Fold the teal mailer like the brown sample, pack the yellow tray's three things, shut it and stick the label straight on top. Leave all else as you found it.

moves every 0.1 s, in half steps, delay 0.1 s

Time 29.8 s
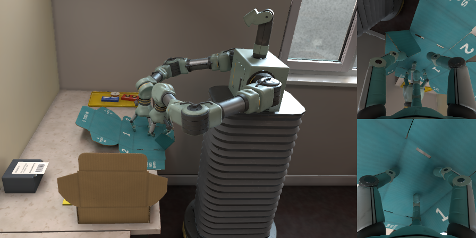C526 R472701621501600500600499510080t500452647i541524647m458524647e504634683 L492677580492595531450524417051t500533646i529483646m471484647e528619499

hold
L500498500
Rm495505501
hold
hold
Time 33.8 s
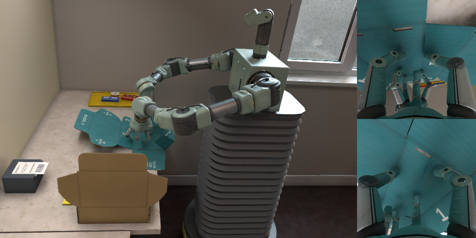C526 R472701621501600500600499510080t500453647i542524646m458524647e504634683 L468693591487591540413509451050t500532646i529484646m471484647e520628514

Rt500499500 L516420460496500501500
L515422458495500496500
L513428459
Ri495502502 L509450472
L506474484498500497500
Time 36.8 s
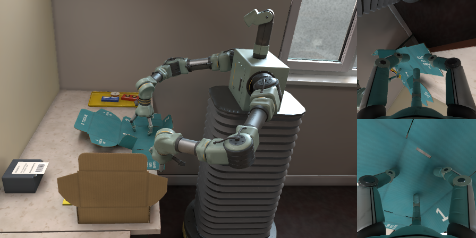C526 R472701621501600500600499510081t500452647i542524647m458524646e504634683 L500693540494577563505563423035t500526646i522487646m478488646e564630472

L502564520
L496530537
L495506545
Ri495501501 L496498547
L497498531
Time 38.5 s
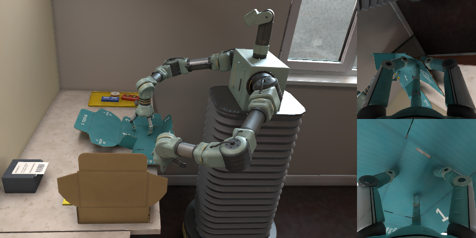C526 R472701621501600500600499510081t500452647i542524646m458524646e504634683 L500698548494576564507565424004t500515642i507495639m495495639e562634474

L494468502493500500500t500483490i483511487m517512486
Rt500501500 L492466506493500500500t500481488i479513483m520513483
L491466511490500500500t500479485i477514479m522514479
Rm495506502 L490466514484500499500t500479485
Ri495501502 L492466520482500498500t500476484i474515477m525516477
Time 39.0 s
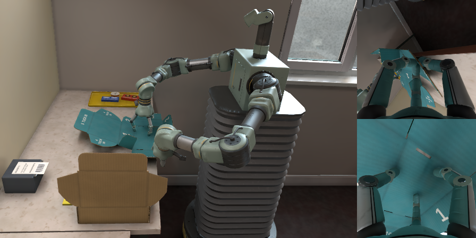C526 R472701621501600500600499510081t500452647i541524646m458524646e504634683 L500692549494579561508562422001t500512642i506496639m496496639e560631474

L491464526474500498500
L492460535469500497500
Rm495506502 L490454546462500497500t500477484i473515476
Ri495501501 L490448556459500497500t500476484m525516476e410442556
L487448562456500496500i473515475e398432574
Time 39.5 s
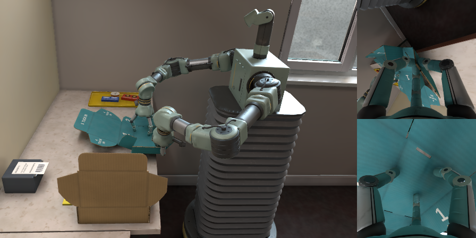C526 R472701620501600500600499510080t500452647i542524647m458523647e504634683 L499684555496589545509545411000t500511642i506497640m497497640e550624479

Ri495501501 L488452567456500496500
Rm495507501 L487458572456500496500i472515475
L486466578457500498500
L487476582459500497500
L486484585462500497500
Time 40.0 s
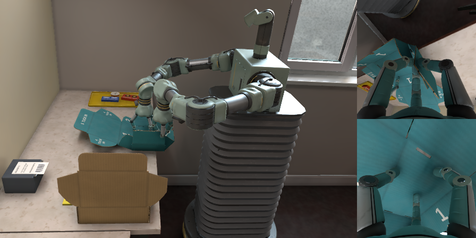C526 R473701621501600500600499510080t500452647i541524647m458523647e504634683 L497674570499599511510511401000t500510642i506497641m497497640e524607503

Rt500499500m495508501 L486492585464500498500
L485500581467500498500m526516475
Rm496508501 L489502554477500499500
Ri496501501 L492502523491500501500t500483489i478512482m520513482
L497498475511500502500t500494497i492505495m508505495
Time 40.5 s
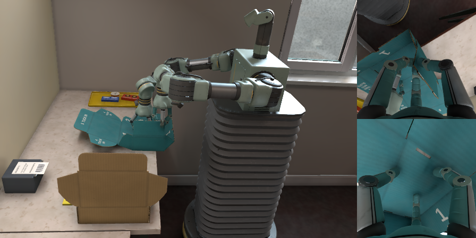C526 R472701621501600500600499509081t500452647i540524646m457524647e504634682 L496673585502599486510486401000t500510642i506497641m497497640e514601527

Ri497501502 L499496440528500505500t500501500i501500500m499500500
Ri498501502m498508501 L502498416535500505500t500501500
L505502409535500505500m499500499
Ri498501502 L507500412532500504500i499500499
L506494418527500503500
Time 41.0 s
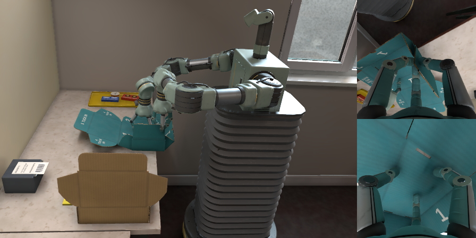C526 R472701621501600500600499509081t500452647i541524646m458524646e504634683 L497672574500600504510504401003t500513642i508496642m495496641e522606507

L505470431518500502500
Rm497507502 L506452445510500500500
L504456468t500498498
Lt500500501i502499501m497498501
Lt500504503i505497503m493496504
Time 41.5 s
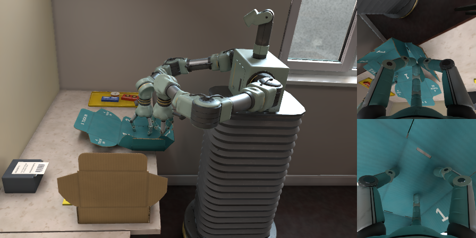C526 R472701620501600500600499509081t500452647i542524647m459524646e504634683 L498667559498598517510518402003t500511642i508496641m494496641e535606490

Lt500506504i507496504m491496505
Lt500506503i506496504m492496504
Ri497500501 L499498506500502500500t500508502i508495502m492496502
L490494517497512502500t500515501i513492501m486492501
L478488532495522506500t500522501i519489501m481489501
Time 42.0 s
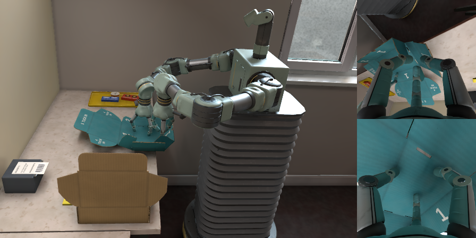C526 R472701620501600500600499509081t500452647i542524647m459524647e504634683 L498666559498598517510517402021t500519646i516491646m484491646e535606490

Rm496508501 L472486544493530507500t500523501i520488501m479488501
L470486548492532506500t500515500
L470490548492532506500i508495500
L470494548492532506500e461478556
L471502549492532506500t500501500
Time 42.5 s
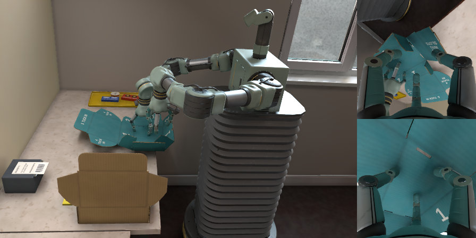C526 R472701620501600500600499509081t500452647i542524646m458524647e504634683 L492664568497599513488512401073t500545647i538478647m461478647e528602499

Ri497500502 L472508551491534504500
L475520552491534501500
L476530553490532500500
L479540554492532498500
L479546554492532498500
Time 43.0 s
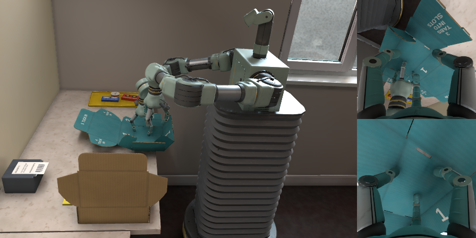C526 R472701621501600500600499509081t500452647i542524646m458524646e504634683 L486667579498600507463505407076t500546647i539477647m460477647e519600513

L482556551492530498500
L484568547492526498500
L488582535494518499500
L493590525
L497596514
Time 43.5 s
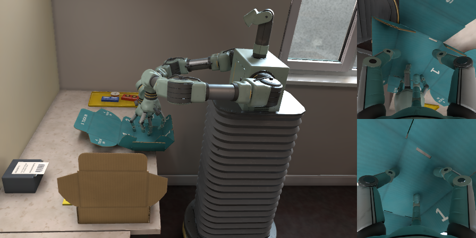C526 R472701621501600500600499509081t500452647i541524646m458524646e504634682 L482683590500600500443500418076t500546647i539477647m460477647e513609530

R508522504t500504500i495498501m502502501 L501592512
R511486512t500512500i489494500m510495500 L500572507
R514444524 L501548504
R513402530499500503500t500512500i490494500m511494500 L501530502
R514378531498504501500t500505500i496497500m504497500 L505522504
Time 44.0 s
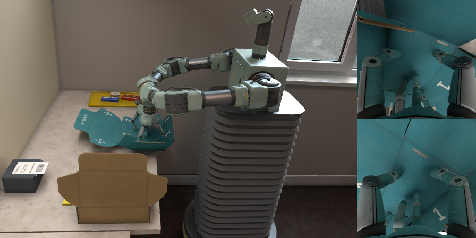C526 R474696623501600500600499510061t500462647i532519647m466520647e504629687 L481700592501600500443500418076t500546647i539477647m460477647e513620533

R527396535496514501500t500504500i497498500m504497500 L506522501
R536424538492526496500t500507498i491495497m509495497 L504526499
R542462539489536495500t500519494i477487490m523487491 L504528499
R542486536488540494500t500499500i501500500m500500501
R544504535487540492500 Li500498501
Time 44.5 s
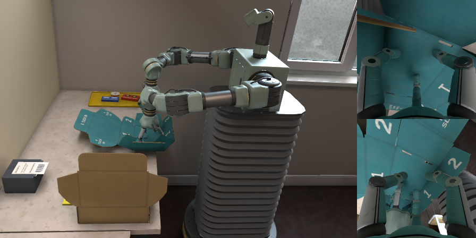C526 R480678630501600496600499496036t500473645i521512644m477513644e507622697 L481701593500600501443500418075t500546646i540478646m460478646e513621534

R544508532487540492500 Lm499498501
R544510532488540494500m495503501 Li500497502
R544510532488542494500 Lm499497501
R544510532487542495500
R546510531485540493500 Li500496502
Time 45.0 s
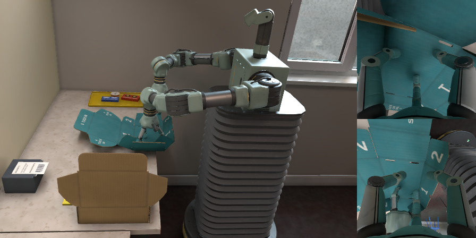C526 R490680638502599485594493465049t500467646i528516646m472516647e516630711 L481701593500600500443500418076t500546646i540478646m461478646e513621534

R546510531487540495500 Lm498497502
R546510531488540494500
R544512532488540494500 Li499496503
R541520535488540494500
R528544537488534494500 Li499495503m497496502
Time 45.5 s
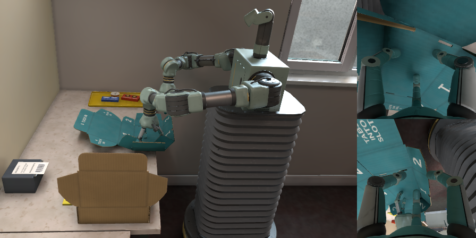C526 R501683645500596473575483437050t500467646i528516646m472516647e531637726 L481701593500600501443501418075t500546646i540478646m461478646e513621534

R513564537492526496500
R504556527 Li499495502
hold
R499506503
R500498500500500500500 Li499494502
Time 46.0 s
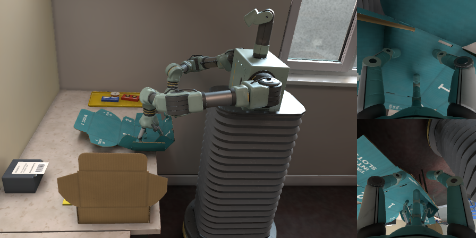C526 R504693651498595469565478427050t500467646i529516646m471516647e539641730 L481701593501600501443501418075t500546647i540478647m461478647e513621534

Lt500500501m496495502
R496502498
R475518495 Lm496495501
R454530493499500498500 Lt500501500m495495501
R438514492 Li499494501
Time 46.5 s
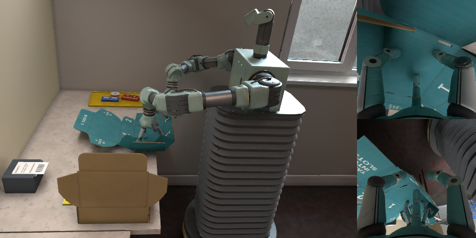C526 R503694651498595469565478427050t500467646i529516646m471516647e539642730 L481701593500600501443501418075t500545647i540478647m461478647e513621534

R435486491
R436466488 Li498493501
R439464482
R439470469i499500500 Lt500502500m494495501
R443478457497500499500
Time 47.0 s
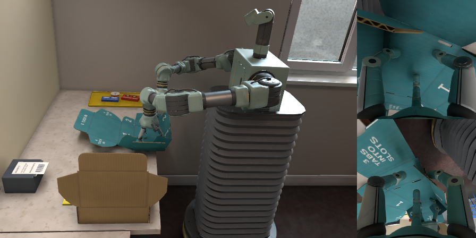C526 R489692649498595468565477427051t500467646i531516647m471516647e532642724 L481701593500600501443501418075t500545647i540477646m461477647e513621534

R456486443496500498500i497500500
R472494435492500496500i496500500
R490504429493500493500
R507512429490498490500i495500499 Lt500502501m494494501
R522520434491498487500
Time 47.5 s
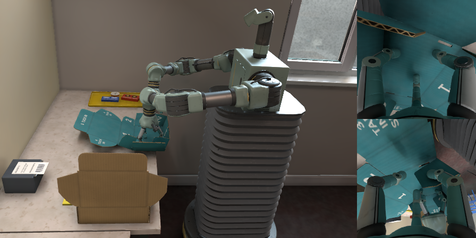C526 R480690637501594465564472428051t500467646i530516647m471516647e522643713 L481701593500600501443501418075t500545646i540477646m461477646e513621534

R534526440491498484500
R543530450494498485500 Lt500503501
R549532461498498487500i499502500 Li498493502m493494502
R537522477499498491500i500502500
hold
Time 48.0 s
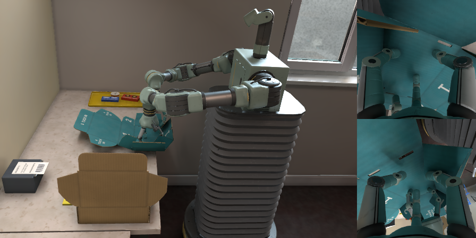C526 R488695624512591460562462431048t500467646i526516646m471516647e520649705 L481701593500600500443501418075t500545647i540477646m461477646e513621534

Ri502501500 Lt500504500m493494501
R499496503501500502500
R490472514503502508500i503501501
R480444531506504515500 Lm492494501
R482424544506504520500i503500501
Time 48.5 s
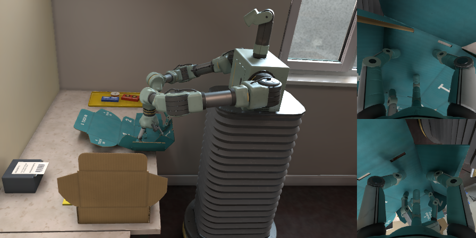C526 R490696624512591461562462431049t500467646i527517646m471516647e520650705 L481701593501600501443501418076t500546646i540477647m461477646e513621534

R494420551508502519500
R508422553510502515500i501500500
R517426552511502512500
R515450536
hold
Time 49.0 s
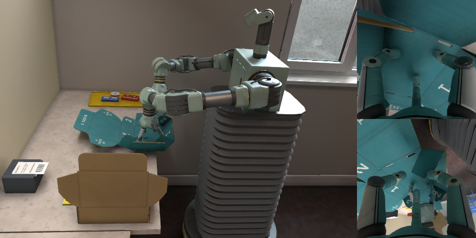C526 R488679635499594467564475428050t500467646i529517647m471516647e521638715 L481701593501600501443501418076t500546646i540477647m461477646e513621534

R501494502502500499500 Lt500503501
hold
Lm492493501
R500500500
Lm491493501
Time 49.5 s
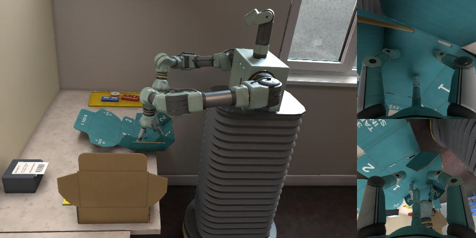C526 R489676637498595468564477427051t500467646i529517647m471516647e522636716 L481701593501600501443501418076t500546647i540477647m461477646e513621534

R498500501 Lt500502500i499493501
R479502512498488501500
R454506525497472502500
R435510536497460502500
R429510537496456501500
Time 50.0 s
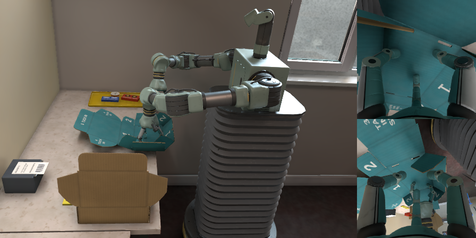C526 R483677641502594467574477437051t500467646i529517647m471516647e521634716 L481701593500600501443501418076t500546646i540477646m460477646e513621534

R429512537496456501500
R427510539497456502500 Lt500502501
R421520540497458502500
R411530540497464502500 Li499493502
R403546536497476502500
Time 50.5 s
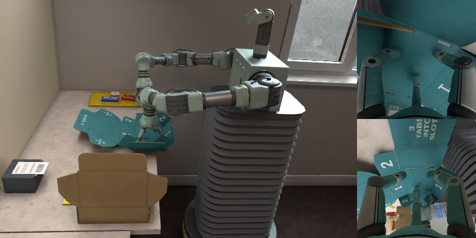C526 R468680649512593466589475462051t500467646i529517647m471516647e517630713 L481701593500600501443501418076t500546647i540477646m460477646e513621533

R400558531
R417580521501496502500 Lm490493502
R442596511
R471582493
R490546478 Lt500502500
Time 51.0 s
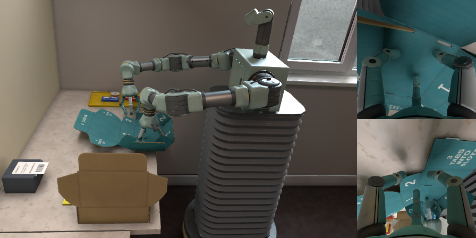C526 R450696654514593466592475470051t500467646i529517647m471516647e508632697 L481701593500600501443501418076t500546647i540477647m461477647e513621534

R500514458
R507502447
R522484451t500499501 Lm490493501
R537460469499500503500e515504536
R549440483498502504500
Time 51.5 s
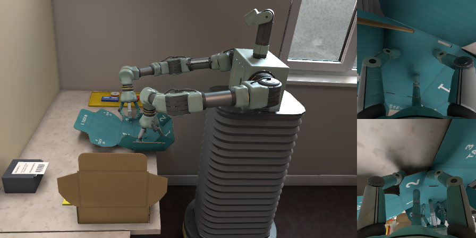C526 R452697645513594467592477470052t500465647i529517647m471516647e508635694 L481701593500600501443501418076t500546647i540477647m460477647e513621533

R558438482496502505500
R559448466495502506500
R555460450494502509500t500503500
R545480435492502513500 L506528501m489493501
R535498424492502513500t500504499 Li500493502
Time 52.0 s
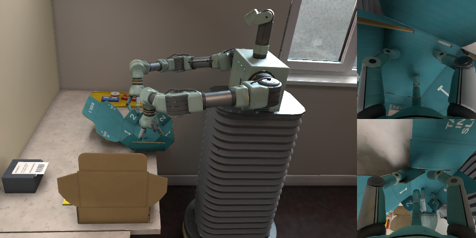C526 R463687637505593464593482469052t500465647i529517647m471516647e513636704 L481701593500600501443501418076t500546647i540477647m460477647e513621533

R522518424492502513500
R511532424492502510500
R496546432493500507500
R489556442492500503500
R488546462
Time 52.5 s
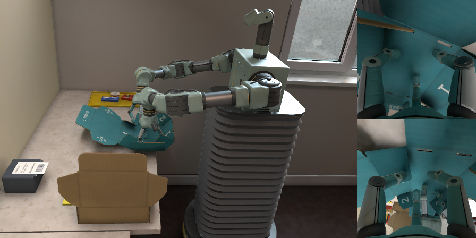C526 R465693622498591459594488468050t500469646i529517647m471516647e513643699 L481701593501600501443501418076t500546647i540477647m460477647e513621533

hold
Rt500499500 Li500494501
R500500500
R501478512501500502500t500497501
R503450525503502505500t500497501
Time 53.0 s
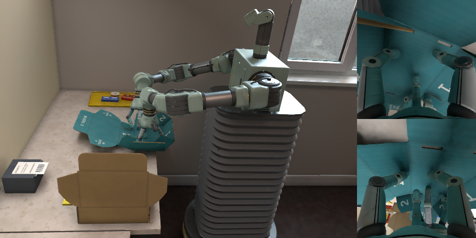C526 R464697618498590457594487468049t500469646i529517647m471516647e513646695 L481701593500600501443501418076t500546647i540477646m460477647e513621533

R500428539506502505500t500497501
R502422542
R499420544504498499500t500499500 Li501494502
R499422544505498497500 Lt500501501
R500442532504498495500t500501500
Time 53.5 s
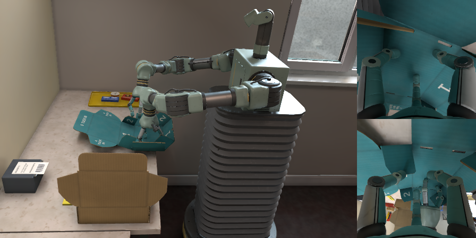C526 R464681627496592461594491468051t500466647i529517647m471516647e513638702 L481701593500600501443501418076t500546647i540477646m460477647e513621533

R500470517 Lm488494501
R501492504 Lm490495500
Lt500501500m492496500
Li500496501
Lt500495499i494502500m505503500
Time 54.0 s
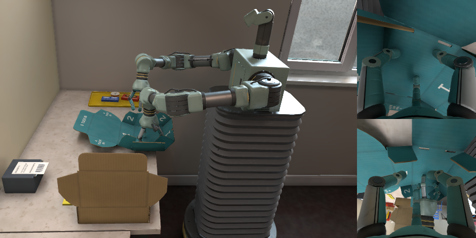C526 R464676630498592462594489468050t500467647i529517647m471516647e512632704 L481701593500600500443501418081t500546647i540477646m455474646e512621534

Lt500490498i488507498m514508499
R499500498 Lt500484497i481511496m521512497
R498500497 Lt500485497i480510496m522512497
R498500497 Lt500493499i490505499m516509498
Lt500500502i503498502m506504501
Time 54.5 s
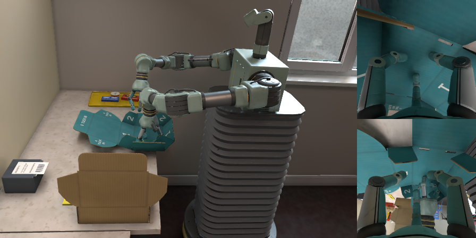C526 R464676630498592462594489468050t500467647i529517647m471516647e512633704 L480702593499600501443500418052t500536644i524486643m468481644e513621534

Lt500504502i509495503m498500502
Lt500505502i510494503m495498502
Lt500506502i511493503m494497502
R503500508499506498500i499499500 Lt500507502i512493503m493495502
R510500532494518492500 Lm492495502
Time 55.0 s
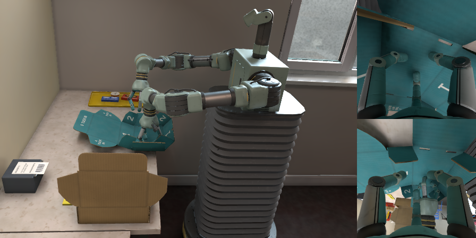C526 R464676630498592462594489468050t500467647i529517647m471516647e512632704 L480702593498600500443499418051t500537644i526485643m471484644e512621534

R514500556493528486500t500501500i498499500m501499500 Lt500507502i511493503
R517500571490536482500
R519500572490536482500t500502499i497499499m502499499 Lt500508502m493495502
R519502572490538482500t500501500i499500500m501500500 Li510494503
R519500570490536482500t500502499i498498499m502499499
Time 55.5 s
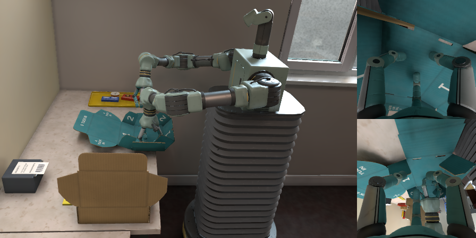C526 R467677643498590456582477448046t500469646i527516646m473516646e519635714 L480702594499600500443499418056t500538645i530484644m468483644e512621534

R520502571490538482500t500505499i494496498m506496498 Li509494503m493495502
R521502568489536481500t500501500i499499500m501499500
R524508566491536480500t500505499i494496498m506496498
R527516559490534478500t500499501i501501501m499501501
R531526552490532475500i502501501 Lm495496502
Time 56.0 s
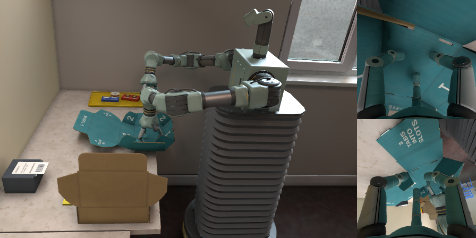C526 R472678659497586450560461430037t500473646i522513645m477513645e531636726 L481702594499600500443500418059t500538645i531483644m466482644e512621534

R535534544489530474500t500499501i503502502
R537538540489530471500
R539540539489530471500t500502500i498499500m501499500
R539540539489528471500t500501500i499500500m500500501
R540540540489528471500t500501499i498499499m501500500
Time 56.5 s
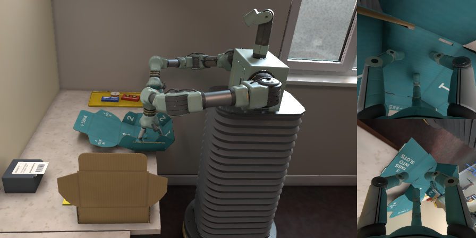C526 R480686669502582442532445423039t500473647i524514647m476514646e541639733 L481702594499600501443500418061t500538645i533482644m465481645e513621534

R539540539489528471500t500501500i500499500m501500500
R533548533490526475500t500500501i500499500
R521570517494516485500t500500501i501500500
R510576498
R505554475
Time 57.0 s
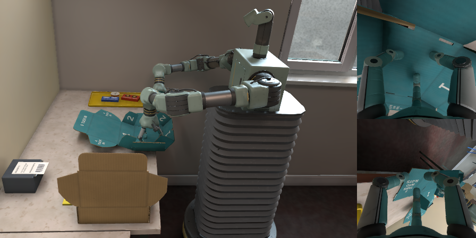C526 R487698676505576436507436424038t500473647i524513646m477514646e550642737 L481702594499600501443500418063t500539645i534482644m464480645e513621534

R504522461500500500500
R504502453e493522486
R505498458i499500500
R503496473
hold
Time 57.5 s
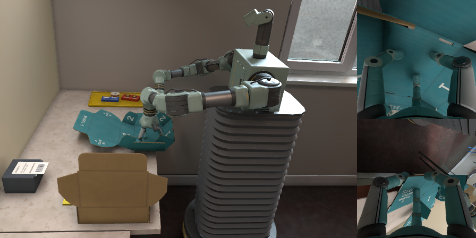C526 R488703668505576436506435424039t500472647i523513646m477514646e549648733 L481702594499600501443500418064t500539645i534482644m464480645e513621534

R501498494t500501499
hold
hold
R501490502
R501480504t500511496i487493495m512492495
R498474508t500519492i478487488m522487488
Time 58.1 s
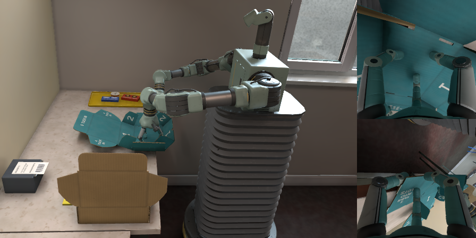C526 R488702668505576435507435424038t500473646i523513646m477514646e549648733 L481702594499600501443500418064t500539645i534482644m464479645e513621534

R498472508t500518492i478487488m521487488
R497472507t500510496i486492492m512493494
R496470505503500501500t500512495i489492494m509493495
R496468501504500499500t500514493i487491491m512491493
R495466496506500501500t500517490i483489487m516489488
